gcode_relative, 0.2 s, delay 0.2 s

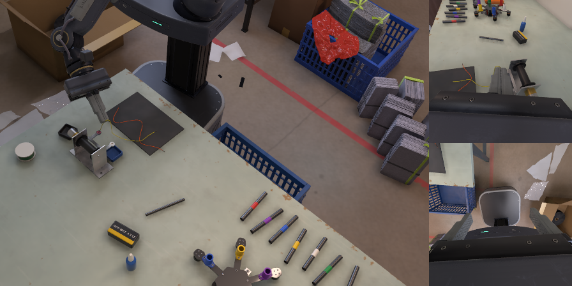R 352 -32 1030, 0 0 -100, 0 -100 0, 110. L 644 221 912, 37 80 -47, 91 -42 0, 0. Camera 1231 783 1882, -57 -23 -79, -52 84 13

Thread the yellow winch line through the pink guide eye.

T2 G91 G1 X0.0 Y0.0 Z0.0 A0.0 B0.0 C0.0 S1.1
